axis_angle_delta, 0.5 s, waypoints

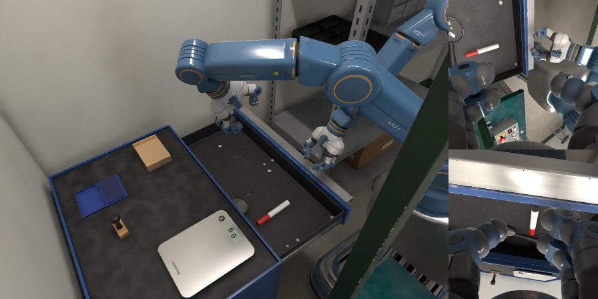R 333 245 136, 10 45 -89, -99 0 -11, 30, tips 0 -27 116, 15 26 118, -16 26 117. L 410 472 392, -3 -54 -84, 1 -84 54, 49, tips 0 37 108, 15 -35 110, -16 -35 110. Camera -116 837 902, 61 -35 -71, -54 -84 -6

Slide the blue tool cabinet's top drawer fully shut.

right position: 1.7 -8.6 -4.1; rotation: 0.99 -0.11 -0.01 14.4; gripper: 3.0; thumb: 0.0 0.0 0.0; index: 0.0 0.0 0.0; middle: 0.0 0.0 0.1
left position: 0.0 0.0 0.0; rotation: 1.00 -0.04 -0.04 0.1; gripper: 5.0; thumb: 0.0 0.0 0.0; index: 0.0 0.0 0.0; middle: 0.0 0.0 0.0
